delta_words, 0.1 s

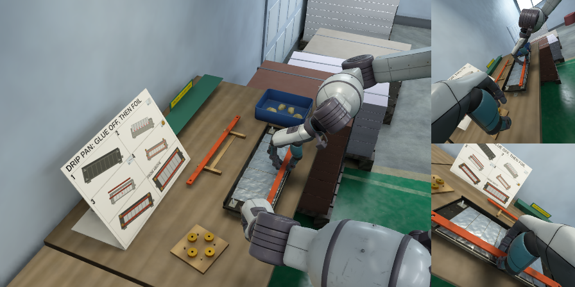R 217 894 975, 0 100 2, -91 -1 42, 12, tips 21 38 153, 29 70 155, 6 72 154. L 96 799 609, -3 99 17, 19 17 -97, 34, tips 21 -31 153, 30 -85 155, 6 -85 154. Base. Camera 962, 0 64 77, 100 0 0

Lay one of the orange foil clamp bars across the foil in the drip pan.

R right 3 tipaway 0 close 12t504522493i500486495m500493497 L right 0 open 1t500500500i500500500m500500500 B500500500
